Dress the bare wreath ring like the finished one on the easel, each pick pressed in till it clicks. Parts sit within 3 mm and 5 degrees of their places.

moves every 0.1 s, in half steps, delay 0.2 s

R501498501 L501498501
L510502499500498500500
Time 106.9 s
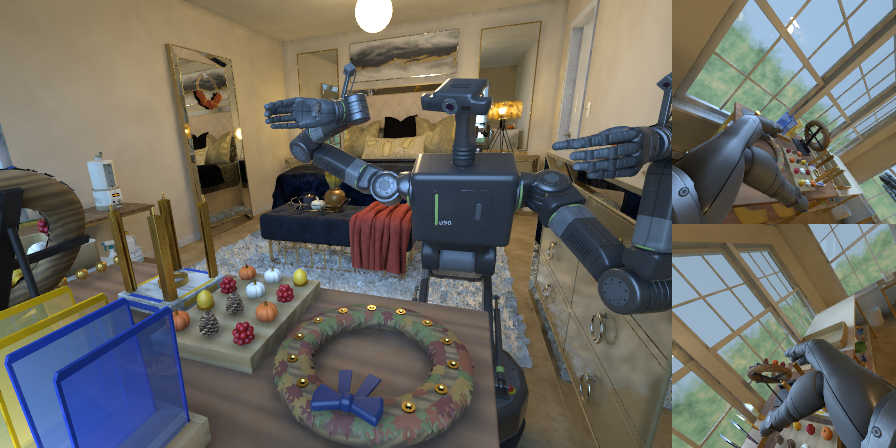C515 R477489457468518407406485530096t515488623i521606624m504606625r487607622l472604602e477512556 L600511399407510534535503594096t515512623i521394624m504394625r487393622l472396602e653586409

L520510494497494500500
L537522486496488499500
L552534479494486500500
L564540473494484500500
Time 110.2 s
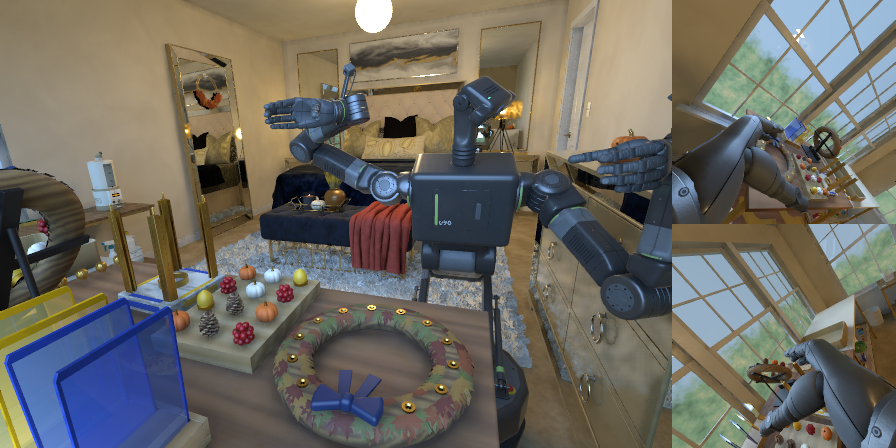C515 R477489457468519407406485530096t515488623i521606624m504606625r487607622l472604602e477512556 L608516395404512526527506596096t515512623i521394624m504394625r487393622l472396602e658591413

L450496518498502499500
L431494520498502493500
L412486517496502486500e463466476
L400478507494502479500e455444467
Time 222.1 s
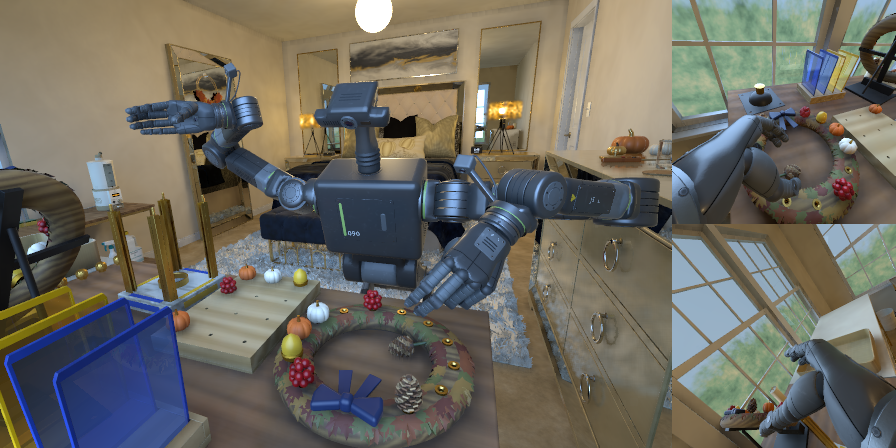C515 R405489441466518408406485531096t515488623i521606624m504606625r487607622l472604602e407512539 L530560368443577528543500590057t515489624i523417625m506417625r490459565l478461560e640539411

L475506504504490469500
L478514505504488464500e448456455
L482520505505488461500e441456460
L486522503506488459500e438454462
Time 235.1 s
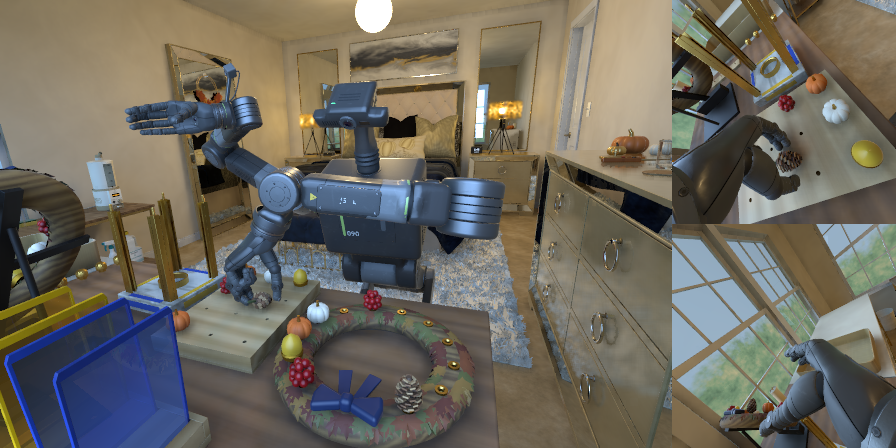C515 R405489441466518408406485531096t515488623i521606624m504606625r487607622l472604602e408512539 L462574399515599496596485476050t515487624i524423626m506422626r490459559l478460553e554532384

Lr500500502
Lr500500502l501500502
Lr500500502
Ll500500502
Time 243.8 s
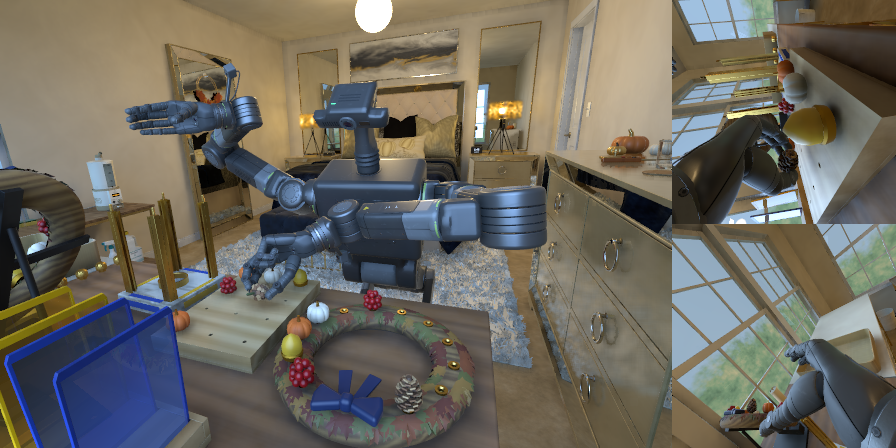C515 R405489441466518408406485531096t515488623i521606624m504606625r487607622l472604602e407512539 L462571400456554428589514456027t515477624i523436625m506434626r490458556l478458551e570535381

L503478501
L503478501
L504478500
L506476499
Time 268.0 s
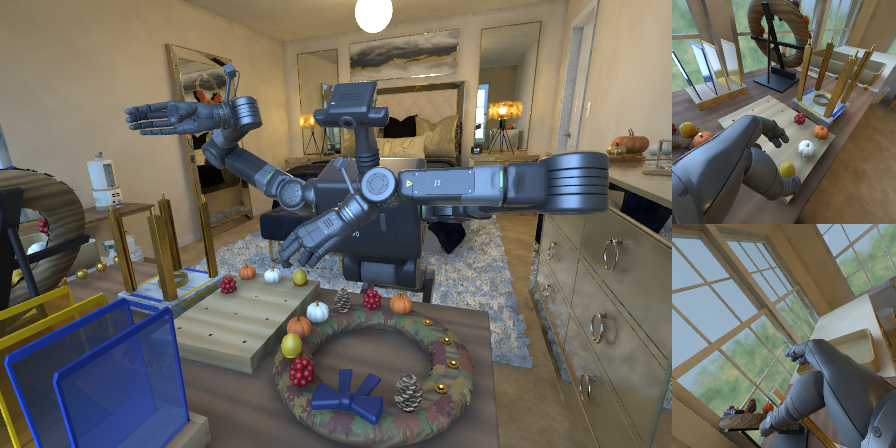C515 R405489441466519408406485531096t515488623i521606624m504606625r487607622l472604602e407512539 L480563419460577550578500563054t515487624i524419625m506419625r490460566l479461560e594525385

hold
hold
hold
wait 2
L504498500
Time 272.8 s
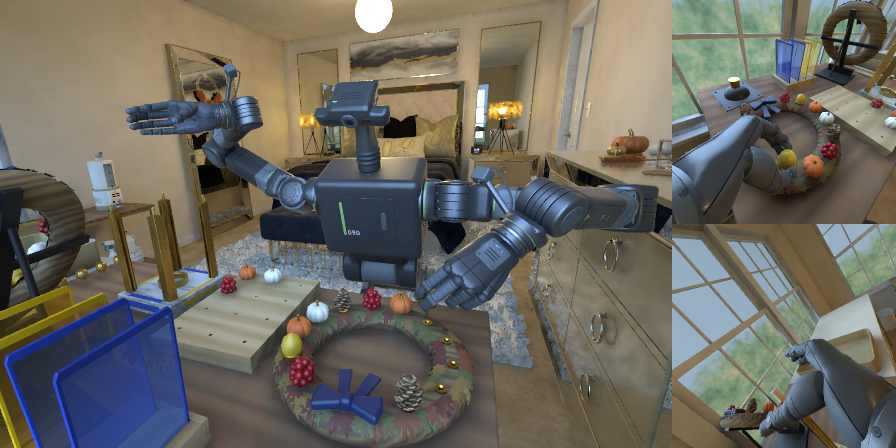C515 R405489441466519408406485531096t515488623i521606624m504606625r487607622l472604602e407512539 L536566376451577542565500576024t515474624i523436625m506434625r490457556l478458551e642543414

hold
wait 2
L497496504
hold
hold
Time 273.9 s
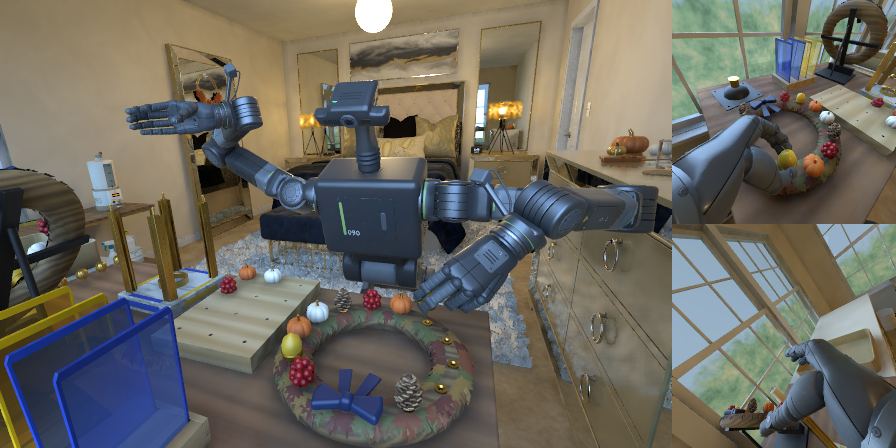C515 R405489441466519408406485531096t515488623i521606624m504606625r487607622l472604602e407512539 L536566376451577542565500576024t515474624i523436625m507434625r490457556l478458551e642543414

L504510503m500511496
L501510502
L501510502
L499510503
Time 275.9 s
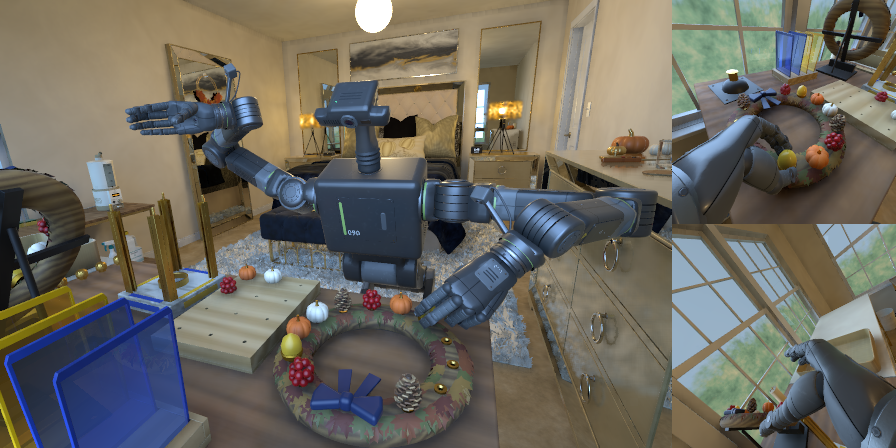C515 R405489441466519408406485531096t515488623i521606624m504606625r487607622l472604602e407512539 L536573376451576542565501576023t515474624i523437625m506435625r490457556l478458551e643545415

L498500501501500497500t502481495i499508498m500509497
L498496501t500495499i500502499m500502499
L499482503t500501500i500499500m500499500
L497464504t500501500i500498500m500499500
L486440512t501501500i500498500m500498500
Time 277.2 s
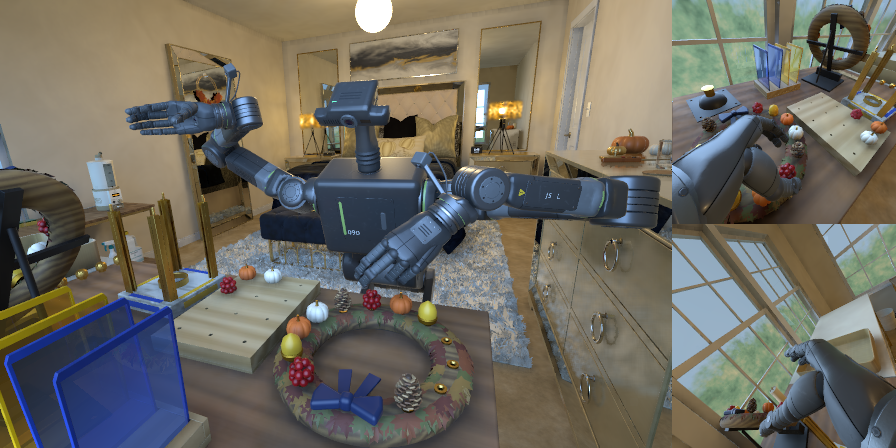C515 R405489441466519408406485531096t515488623i521606624m504606625r487607622l472604602e407512539 L513560392451577541564500577058t515490624i524417625m506417625r490459562l478460556e632537403

L397498575501494502500r500500502e385460442
L396498574r500500502l500500502e374460448
L396498574500494500500e363462456
L397498571500494500500r500501501e358470465
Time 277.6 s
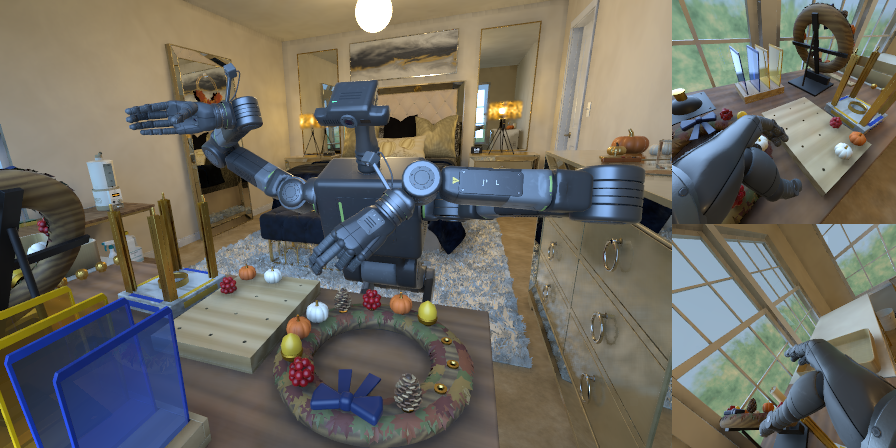C515 R405489441466519408406485531096t515488623i521606624m504606625r487607622l472604602e407512539 L493560406450577540562500578060t515491624i524416625m506416625r490459564l479460558e613531391

L398500573501494502500r500501501e354472478
L410508565501496502500l501501501e367486490
L423516555501496502500e384496497
L449524537e420510498
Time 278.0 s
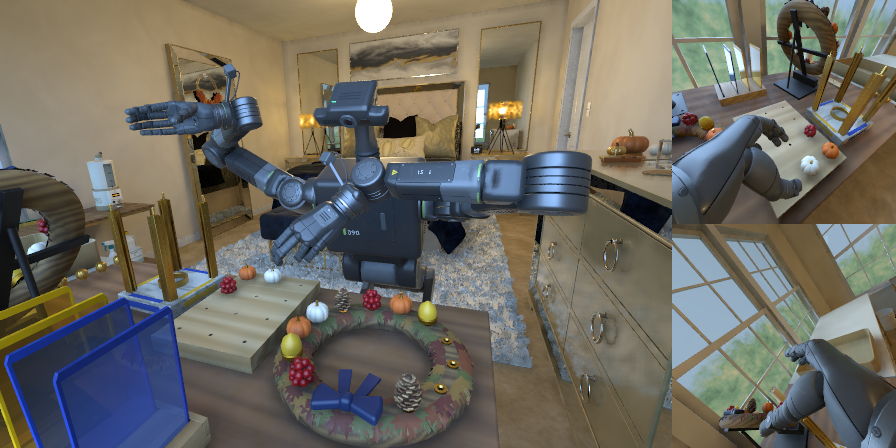C515 R405489441466519408406485531096t515488623i521606624m504606625r487607622l472604602e407512539 L473560419449577538560500580060t515491624i524416625m506416625r490460566l478460559e586524384

L473528521e451512501
L490516507e479510499
hold
hold
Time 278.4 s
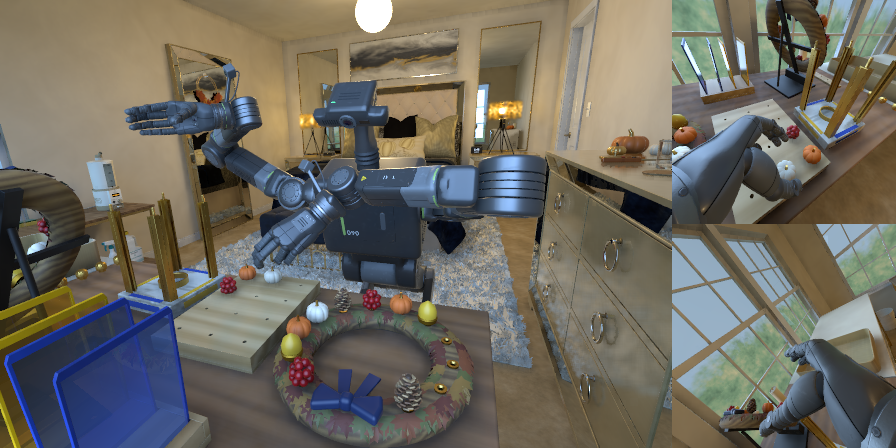C515 R405489441466518408406485531096t515488623i521606624m504606625r487607622l472604602e407511539 L463565426448577538559500581060t515491624i524416625m506416625r490460566l479461560e569524383

L503498501
hold
L503510501t500495500i500506500m500505500
L503528501
L504540503t500495500m500505500
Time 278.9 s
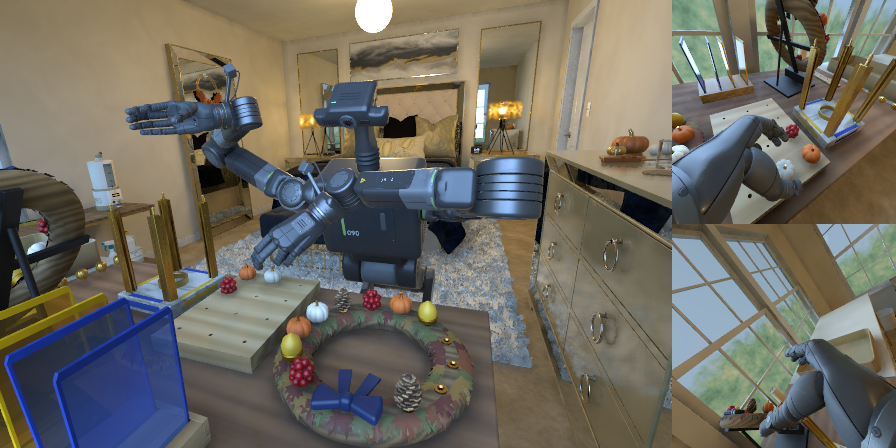C515 R405489441466518408406485531096t515488623i521606624m504606625r487607622l472604602e407512539 L463565426448576538559500581060t515491624i524417625m506416625r490460566l479461560e568525383

L504540503t500496500i500505500m500505500
L503532501t500496500i500505500m500505500
L503524501t500496500m500505500
L503512501t500496500i500504500m500505500
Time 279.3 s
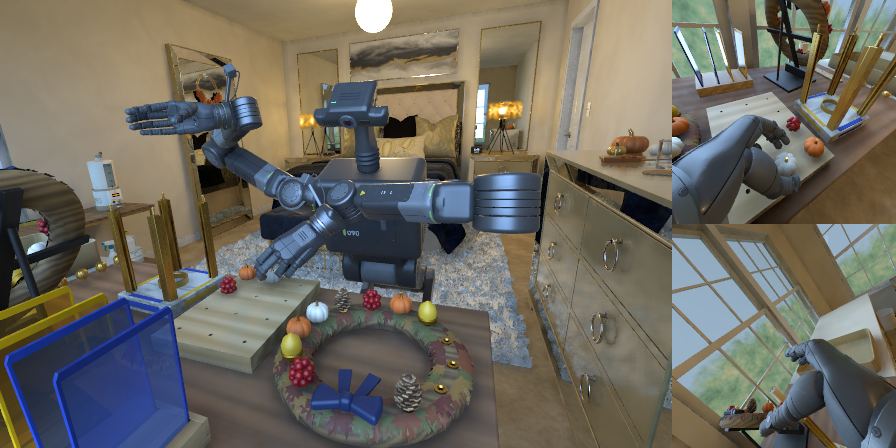C515 R405489441466519408406485531096t515488623i521606624m504606625r487607622l472604602e407512539 L463572426448576538559500581047t515485624i524424625m506422625r490460566l479461560e567530382

Lt500496500i500504500m500505500
L503500501t500496500m500505500
Lt500496500i500504500m500505500
Lt500495500i500504500m501500500
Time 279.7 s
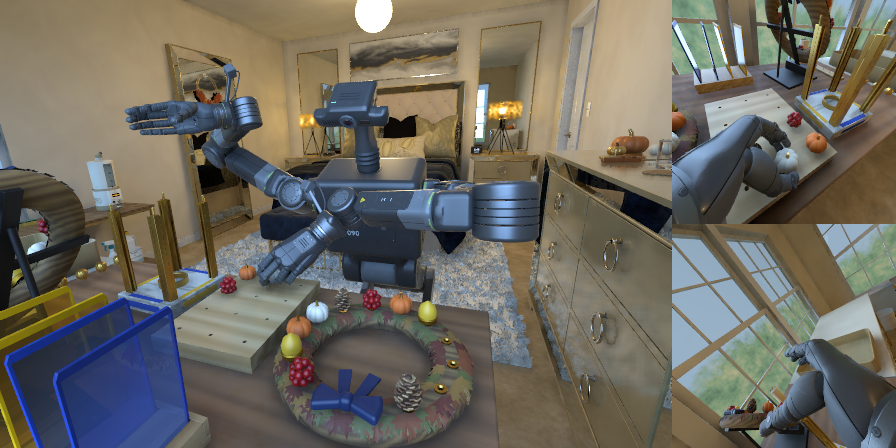C515 R405489441466519408406485531096t515488623i521606624m504606625r487607622l472604602e407512539 L463575426448576538559500581037t515480624i524429625m506428625r490460566l479461560e567533382

Lt499500500m500499500
Lt500497499i500499500m500502499
Lt500493499i499502500m499505499r500499498l500499499
Lt501491498i499502499r500500497l501500497
Li499503499m500504499
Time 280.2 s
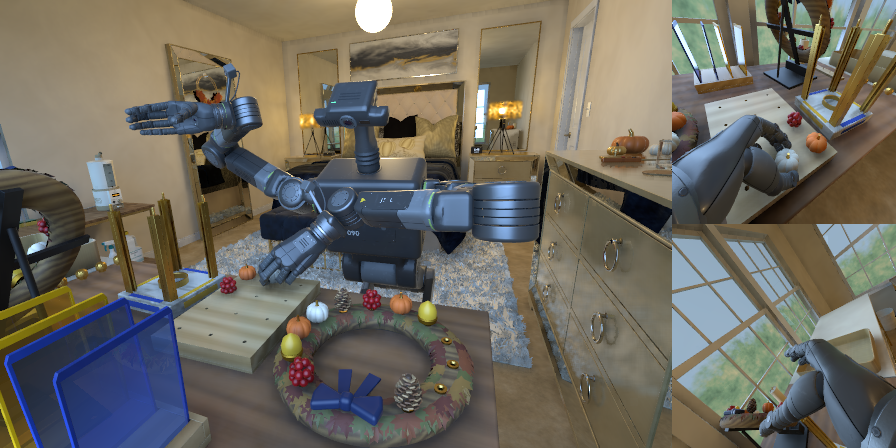C515 R405489441466518408406485531096t515488623i521606624m504606625r487607622l472604602e407512539 L463575426448576538559500581034t515479625i524431625m506429625r490460566l479461560e567533382

Lt500492499i500504499m500505499r500500497l501500497
L503498501r500500497l500500497
L504498500
Lt500492498i500504499m500505498r500500497l500500498
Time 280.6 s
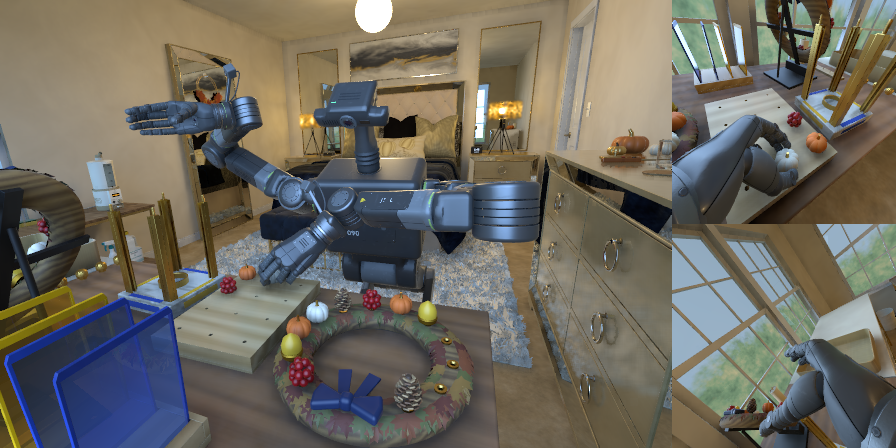C515 R405489441466519408406485531096t515488623i521606624m504606625r487607622l472604602e407512539 L463575426448576538559500581031t516477624i523432625m506431625r491460562l479461556e567533382

Lt500491498i499505499m500506498l500499498
Lr499500497l500499498
Lr499499498l500499498
L503496501t499491498r500499498
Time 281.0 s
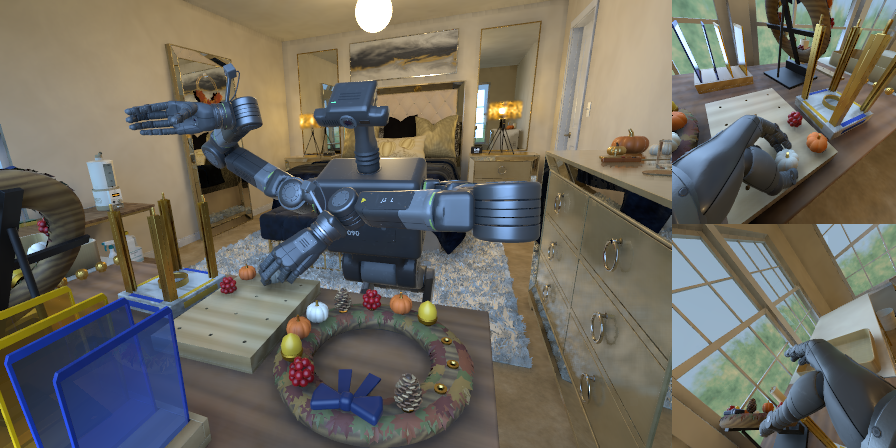C515 R405489441466519408406485531096t515488623i521606624m504606625r487607622l472604602e407512539 L464575426448576538559500581029t516476624i524433625m506432625r491460560l479461554e567533382

L503482501m500505499l500499499e500480504
L503464501t500491498r500499499l500499499
L504438500t500491498
L512422494t500490498i500504499m500506498r499499499l500499499
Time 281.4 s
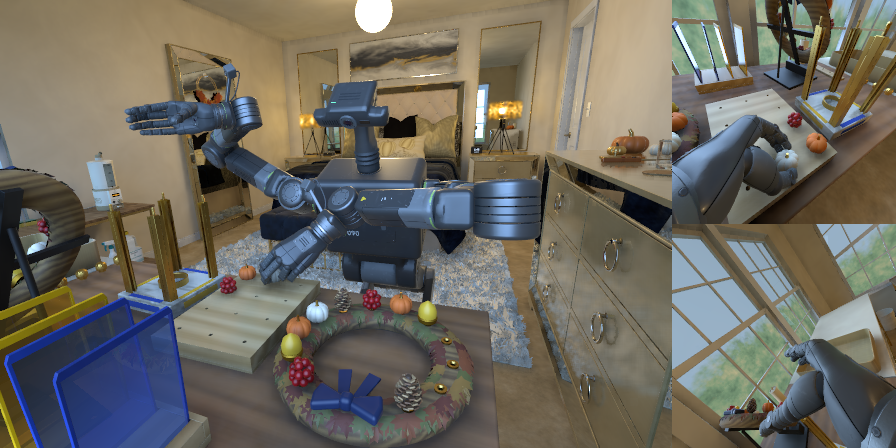C515 R405489441466519408406485531096t515488623i521606624m504606625r487607622l472604602e407512539 L464574426448576538559500581027t515475624i523434625m506432625r490459557l478459552e568532382

L536418475r500499499
L561430453e597466509
L584456436500494500500i500504499r500499499e617488509
L595478431500490500500e626504514
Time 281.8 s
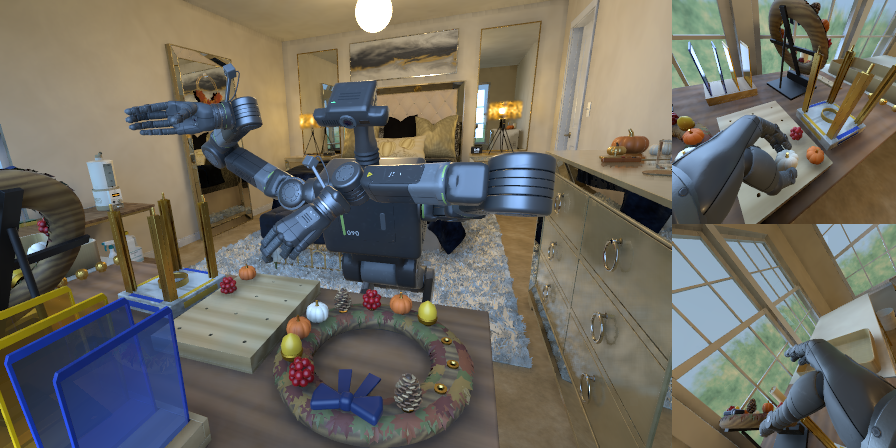C515 R405489441466518408406485531096t515488623i521606624m504606625r487607622l472604602e407512539 L468560423448577538558500581026t515474624i524434625m507433625r490458556l478458551e573524383

L600494428500484500500e623518520
L598498427500480500500e619522526
L599500426499476498500e614524534
L600500428499474498500e609526541
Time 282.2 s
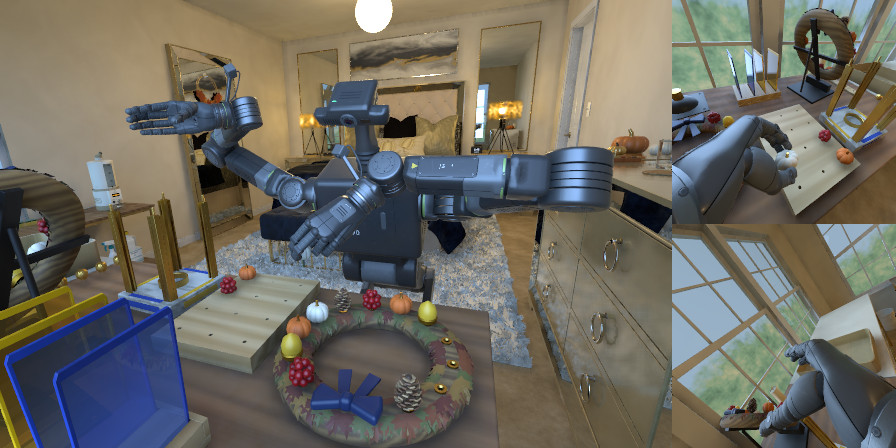C515 R405489441466519408406485531096t515488623i521606624m504606625r487607622l472604602e407511539 L485556409445576534552500585025t515474624i524435625m507433625r490457556l478458551e596523386

L600498428500474500500e604524550
L598498429500474500500
L598498427500474500500
L598498427499474498500
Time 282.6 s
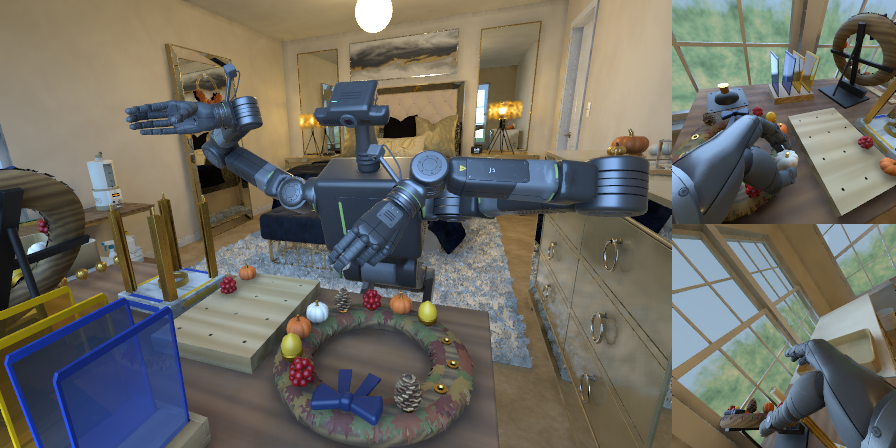C515 R405489441466518408406485531096t515488623i521606624m504606625r487607622l472604602e407512539 L504556395440576524537500593025t515474624i524435624m507433625r490457556l478458551e617528394

L598498427500474500500
L598498429500474500500
L597504430500478500500
L593512432499482498500t501491498i499504499m499506498
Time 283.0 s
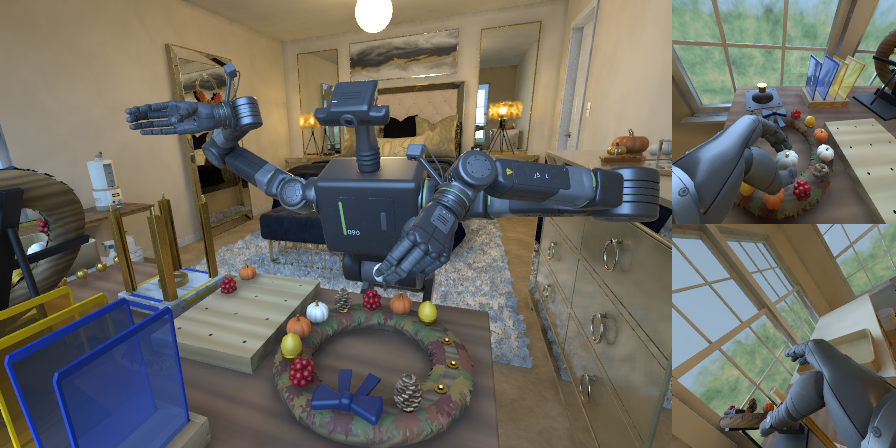C515 R405489441466518408406485531096t515488623i521606624m504606625r487607622l472604602e407512539 L522556380437576513521500598025t515474624i524435624m507433625r490457556l478458551e634534405

L576530443499488498500
L557544457500492500500
L533546476
L515538490
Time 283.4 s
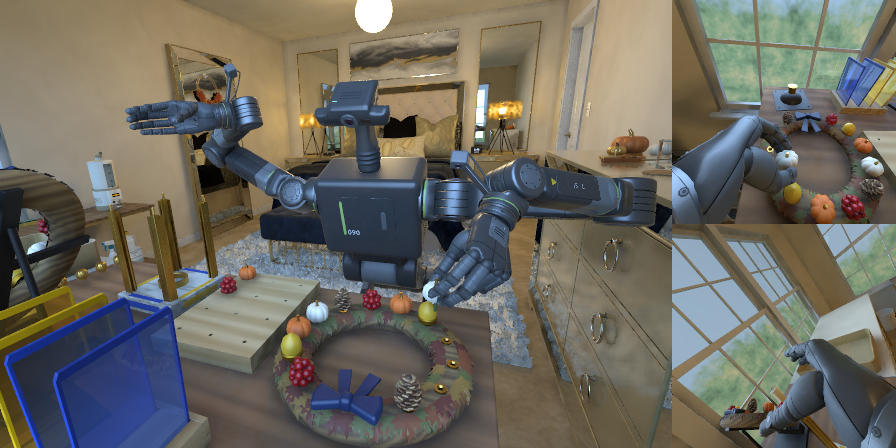C515 R405489441466518408406485531096t515488623i521606624m504606625r487607622l472604602e407512539 L538560368436577506510500600024t516474624i523435624m506434625r490457556l478458551e644541416

L504522500
hold
hold
hold
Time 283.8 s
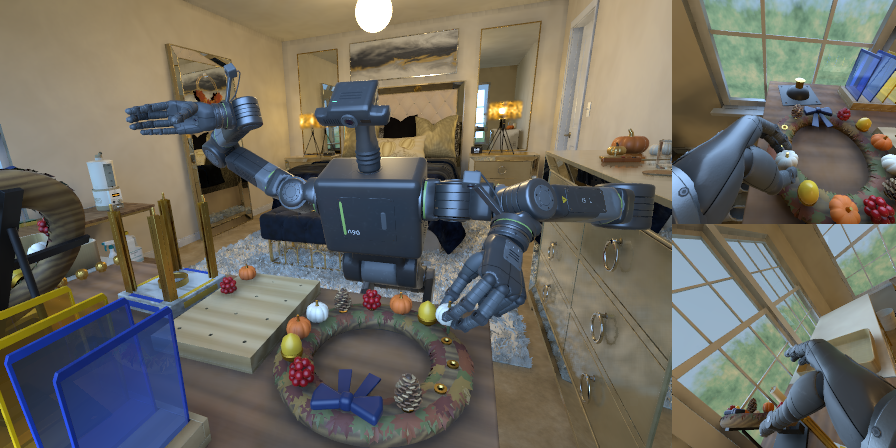C515 R405489441466519408406485531096t515488623i521606624m504606625r487607622l472604602e407512539 L541567365436576506509500600024t516474624i523435624m506434625r490457556l478458551e646543419

hold
hold
L498496501
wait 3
Lt500488497i499505499m500507497r500500501
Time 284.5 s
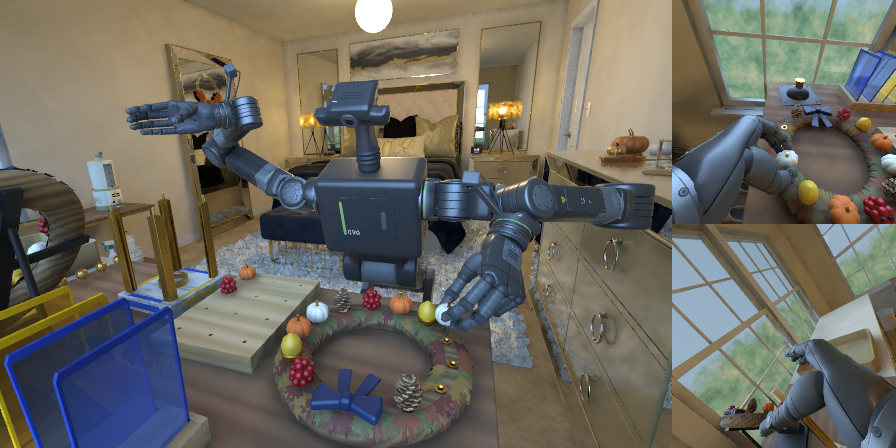C515 R405489441466519408406485531096t515488623i521606624m504606625r487607622l472604602e407512539 L541567365436577506509500600024t516474624i523435624m506434625r490457556l478458551e646543419

L497502499t501479494i499510498m500511496l501500501
L496506497500502500500t501475492i499512497m500514495
L497508495t501475492
L498508496t501474491i498512496m500515494r500499499
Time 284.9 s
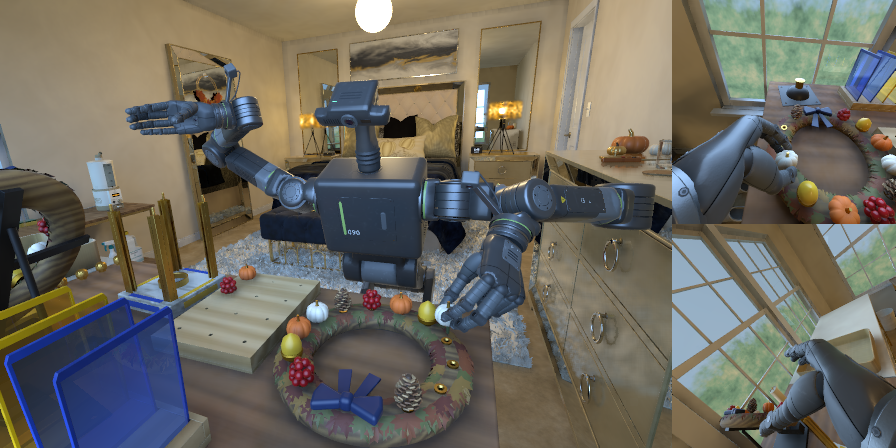C515 R405489441466518408406485531096t515488623i521606624m504606625r487607622l472604602e407512539 L541567365436577506509500600022t516472624i523436625m506434625r490458556l478458551e646543419

L499510498l500500499
L501512502
L501512502
L501510502
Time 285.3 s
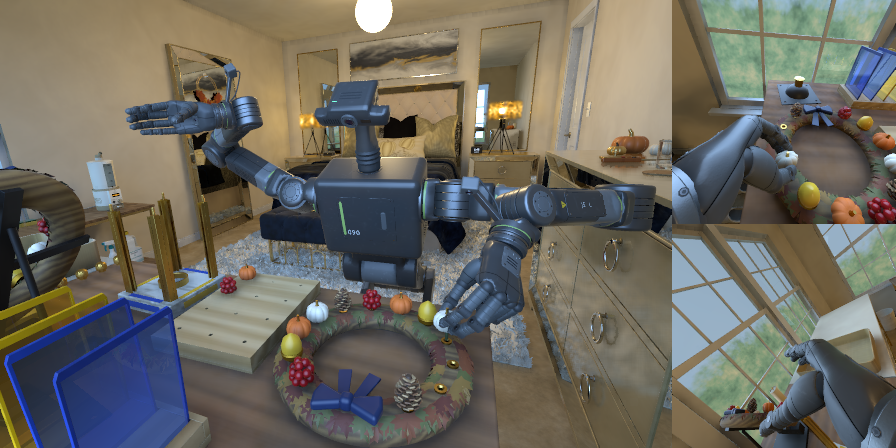C515 R405489441466519408406485531096t515488623i521606624m504606625r487607622l472604602e407512539 L540569364436577506510500600019t516471624i523437625m507436625r490457556l478458551e645543418

L501510502
L502510504
L504510503
L501510502t500477492
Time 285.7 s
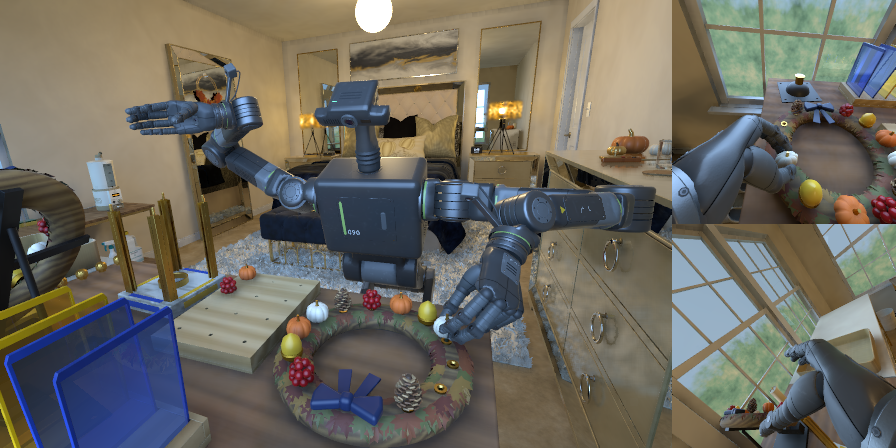C515 R405489441466519408406485531096t515488623i521606624m504606625r487607622l472604602e407512539 L540572364436577506510500600018t516470623i523438624m507436625r490457556l478458551e646544418

L501510502
L501512502
L501514502
L501516502
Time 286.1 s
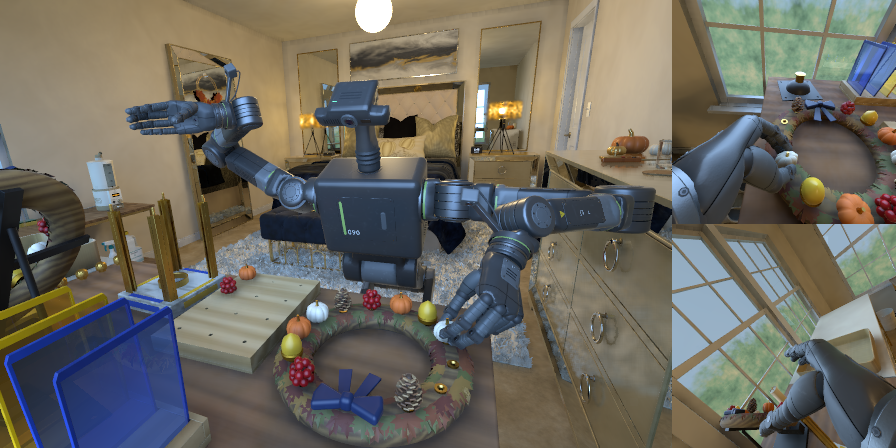C515 R405489441466518408406485531096t515488623i521606624m504606625r487607622l472604602e407512539 L541574364436576506510500600018t516470623i523438624m507436624r490457556l478458551e646544419

L501520502
L501524502
L500500500500500500500
L500498500502500499500t501476491m498512496
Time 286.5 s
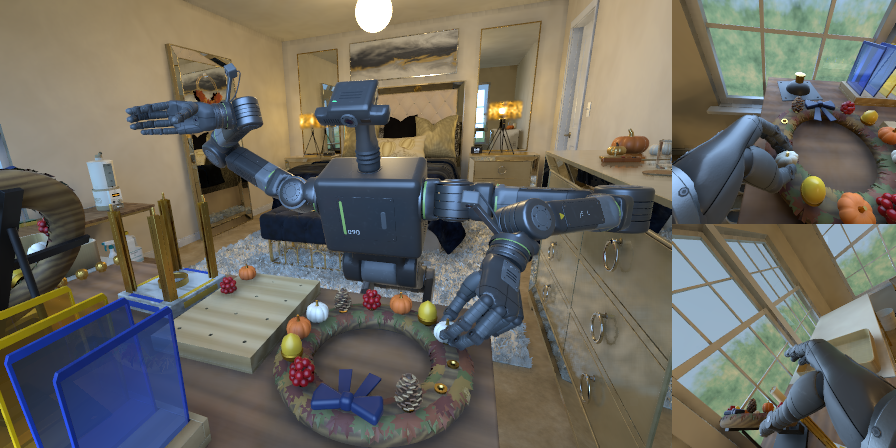C515 R405489441466518408406485531096t515488623i521606624m504606625r487607622l472604602e407511539 L541574364435576505510501600017t517470623i523438624m507437624r490457556l478458551e646545419

hold
hold
hold
hold
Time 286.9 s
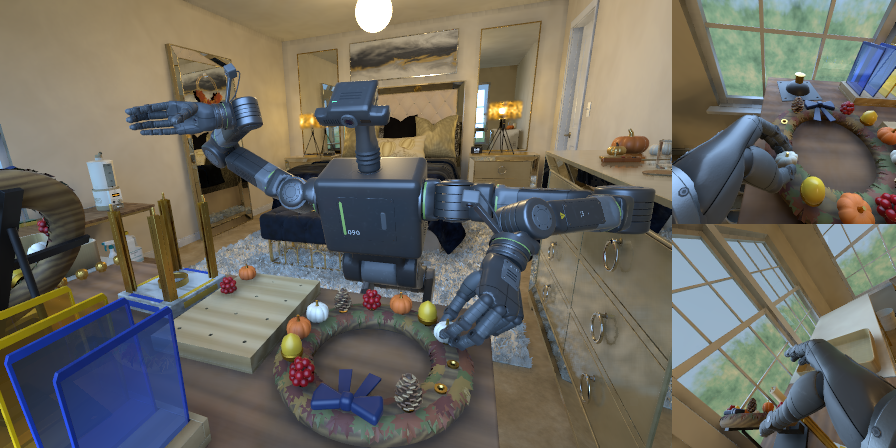C515 R405489441466519408406485531096t515488623i521606624m504606625r487607622l472604602e407512539 L541574364435576506510501599017t516470623i523438624m505436625r490457556l478458551e646545419

L501502502501500497500t502479493i499508498m500510496
L501500502t501491497i500503499m500504498
Lt500501500i500499500m500499500
L500498500t500501500
L500496500t500501500i500499500m500499500
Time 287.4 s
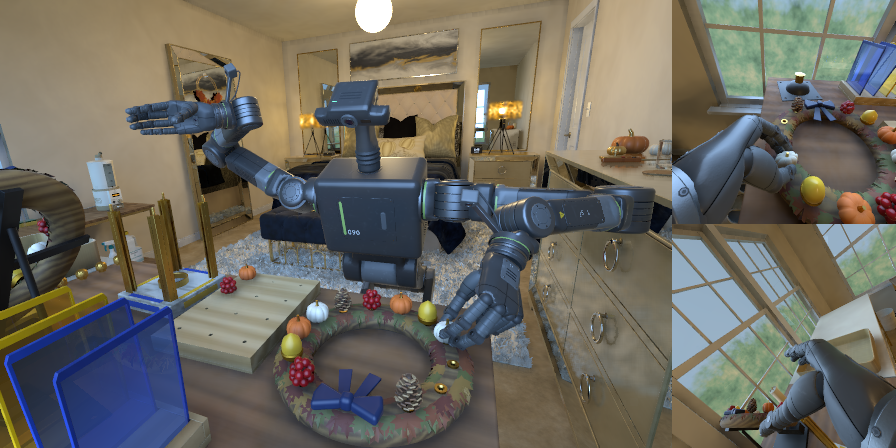C515 R405489441466518408406485531096t515488623i521606624m504606625r487607622l472604602e407512539 L541574364436577506510501599020t516471624i524437625m506435625r490457556l478458551e646545419

L501494502t500501500i500498500m500498500
L501482502t500503500i500495500m500496500
L499464503t500510500i500487500m500489500r500501502l500501501
L491442509t500518500i500483501m500484500r500502506l501502505
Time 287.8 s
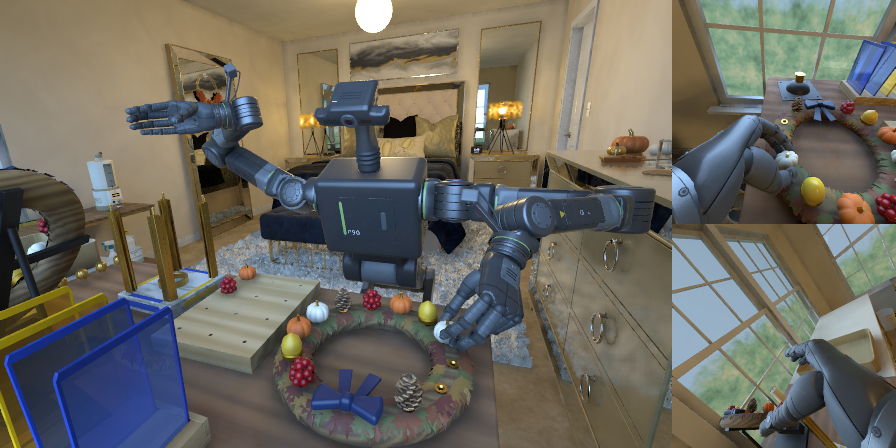C515 R405489441466519408406485531096t515488623i521606624m504606625r487607622l472604602e407512539 L541573364436577506510501599025t516474624i524435625m506433625r490457556l478458551e646544419

L476432519i500485501m500486500r500502504l500502504
L450442539t499509500r500502507l500502506
L424458557500502500500l500501504
L407480568500506500500m501500500r500501505l501501504e446472434
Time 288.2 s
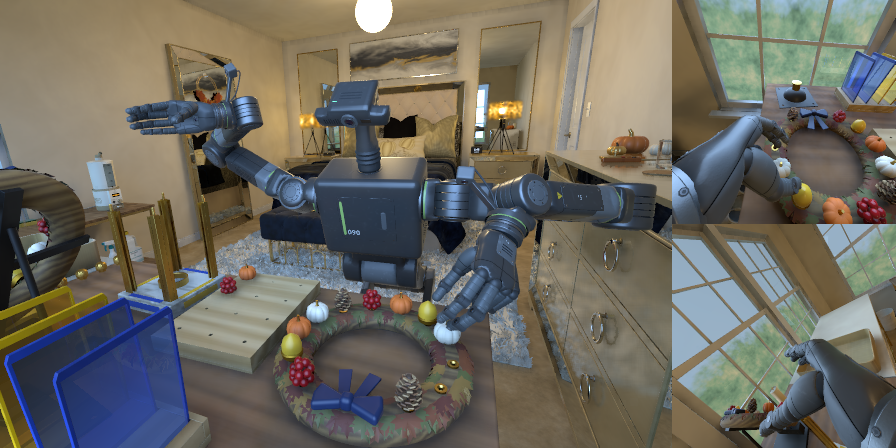C515 R405489441466518408406485531096t515488623i521606624m504606625r487607622l472604602e407512539 L538563366436577506510501600058t515490624i524418626m506417625r490459560l478460555e645543417

L403490570500510500500e433468431
L405498569500512500500e428466434
L404498572500514500500
L404498572501514502500
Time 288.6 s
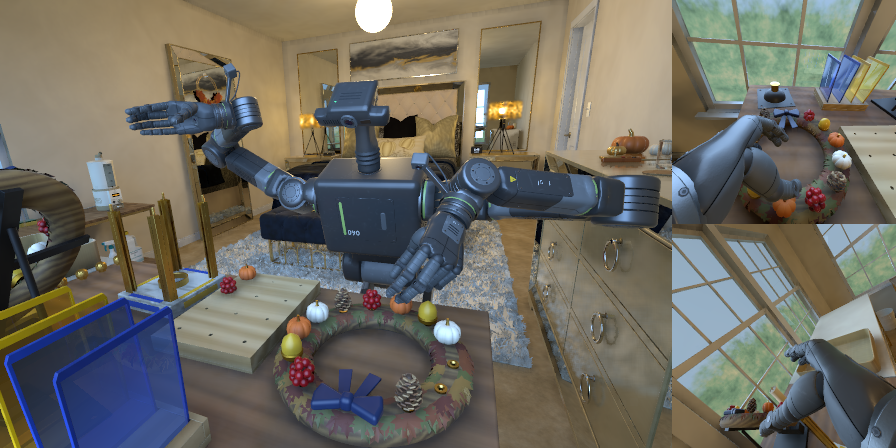C515 R405489441466519408406485531096t515488623i521606624m504606625r487607622l472604602e407512539 L521559379437577509514500599060t515491624i524416626m507416625r490460566l479461559e635538405

L404500572500516500500
L405498569500516500500
L405498569500516500500e388474452
L404498572501516502500e383472461
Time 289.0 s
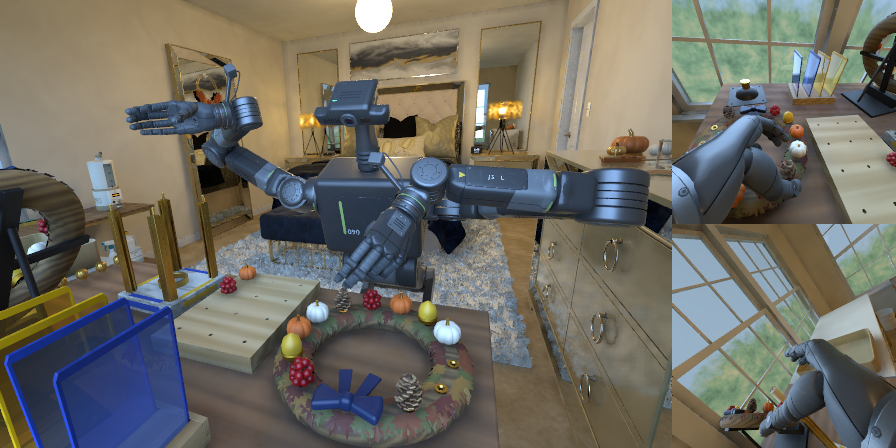C515 R405489441466519408406485531096t515488623i521606624m504606625r487607622l472604602e407511539 L502560392438577515524501597060t515491624i524416626m507416625r490460566l479461559e617532393

L404498572500518500500e379474470
L405498569500516500500e376482478
L405496569500516500500e378484486
L406498571501516502500e379486497
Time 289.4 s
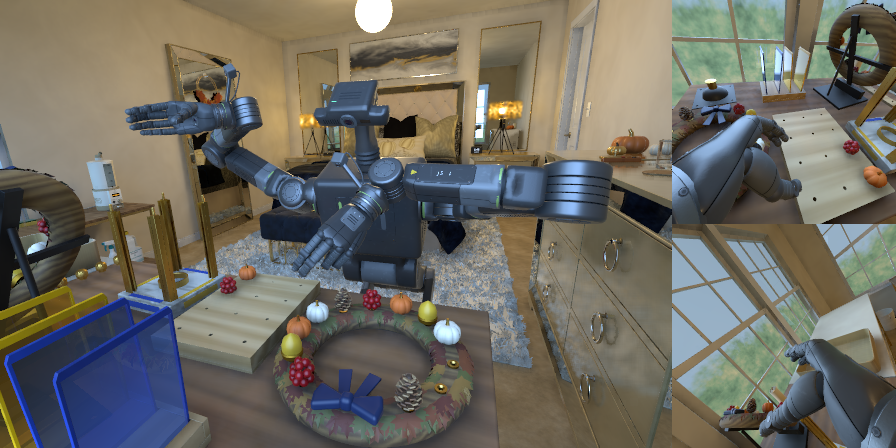C515 R405489441466519408406485531096t515488623i521606624m504606625r487607622l472604602e407511539 L481560407440577523535500594060t515491624i524416626m507416625r490460566l479461559e589527384

L406498571501516502500e381490505
L406498571499514503500e381490514
L407502568498514501500
L418508560500512500500
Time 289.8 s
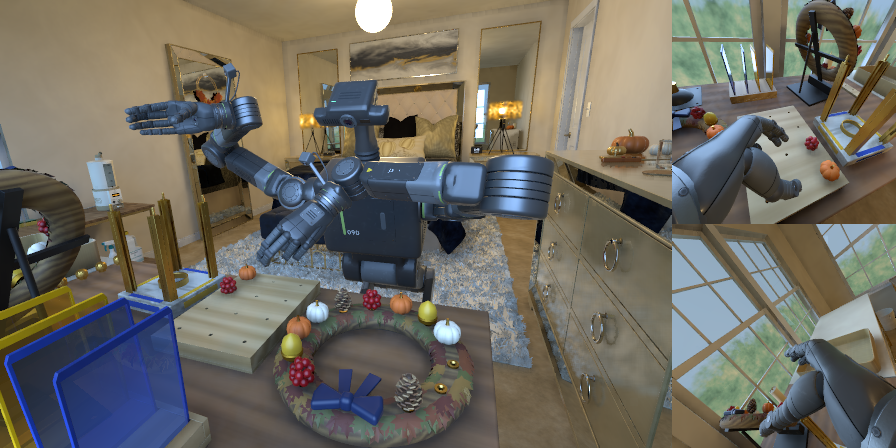C515 R405489441466518408406485531096t515488623i521606624m504606625r487607622l472604602e407511539 L465560419443577528544500590060t515491624i524416626m507416625r490460566l479461559e571524383

L433518550501510502500
L457524534501506502500
L479524520e468512508
L493516508
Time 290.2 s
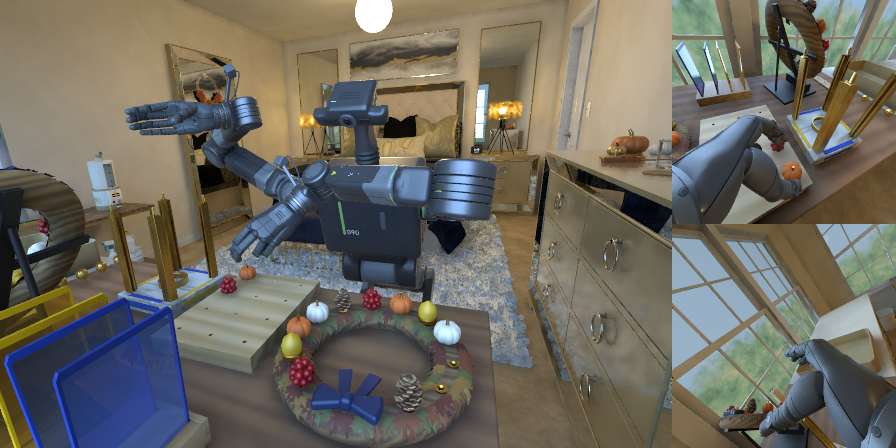C515 R405489441466519408406485531096t515488623i521606624m504606625r487607622l472604602e407511539 L449562431445577532551500586060t515491624i524416626m507416625r490460566l479461559e552525387

hold
hold
hold
hold
hold
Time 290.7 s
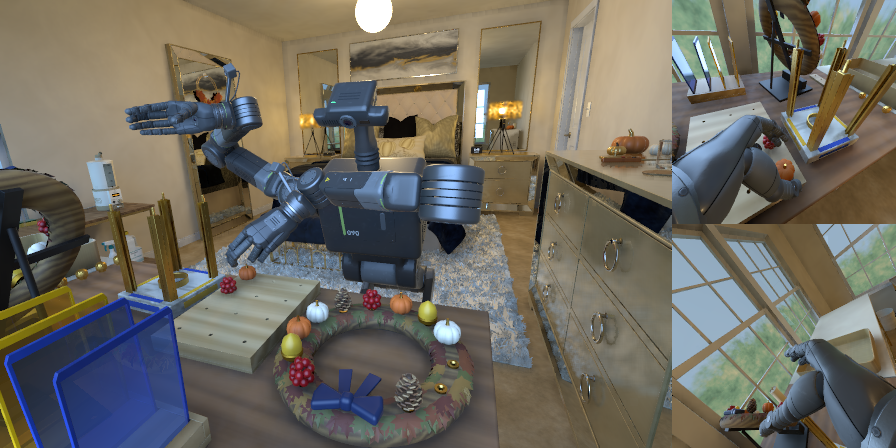C515 R405489441466518408406485531096t515488623i521606624m504606625r487607622l472604602e408511539 L447565432445577533551500586060t515491624i524416626m507416625r490460566l479461559e548527388

hold
L504498500
hold
L504498500
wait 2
L504516498t500494500i500504499m500505500
L504534498
